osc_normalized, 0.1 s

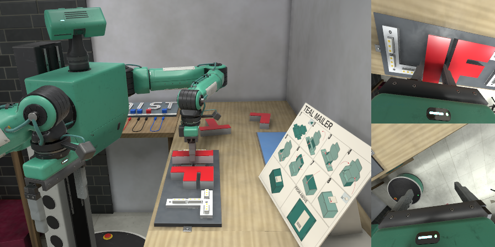R 405 -563 222, 0 0 -100, 0 -100 0, 110. L 451 56 66, 1 0 -100, 29 -96 0, 43. Base. Camera 862 -1034 606, -35 87 -34, 93 35 -4

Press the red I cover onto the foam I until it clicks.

[0.000, -0.002, -0.001, 0.000, 0.000, 0.000, -1.00, 0.000, 0.000, 0.000, 0.000, 0.000, 0.000, 0.41, 0.000, 0.000, 0.000]
